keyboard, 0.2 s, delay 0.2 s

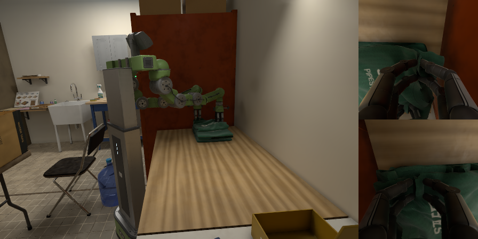R 333 446 1593, 0 100 -1, 4 -1 -100, 19, tips 19 -18 146, 18 17 146, -18 17 146, -18 -16 146. L 145 415 1622, 0 100 3, -5 -3 100, 1, tips 18 8 144, 18 -9 144, -18 -7 144, -18 7 144. Base. Camera 533, -1 25 97, 100 5 0

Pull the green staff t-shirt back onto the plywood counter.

R> s1 x19 thumb 0 9 -3 index 0 -10 -5 middle 0 -10 -5 ring 0 10 -6 L> x1
